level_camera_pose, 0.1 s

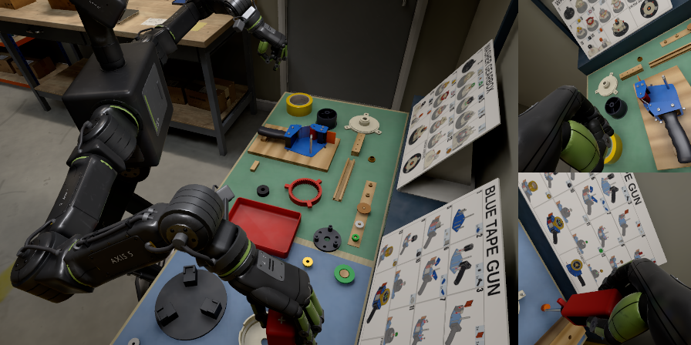R 0 508 199, -1 95 -31, 100 -1 -6, 35, tips 19 21 124, 21 71 126, 3 71 125, -13 70 121, -27 86 110. L 14 540 1040, 0 100 0, -99 0 15, 0, tips 21 -44 80, 17 -48 124, 6 -43 75, -10 -40 66, -22 -39 60. Base. Camera 799, -5 70 71, 100 7 0
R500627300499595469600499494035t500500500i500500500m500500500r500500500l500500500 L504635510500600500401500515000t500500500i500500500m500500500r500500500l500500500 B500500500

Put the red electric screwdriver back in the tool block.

R499627287496595468599498483020t498544481i499474492m502486495r500495499l499500500
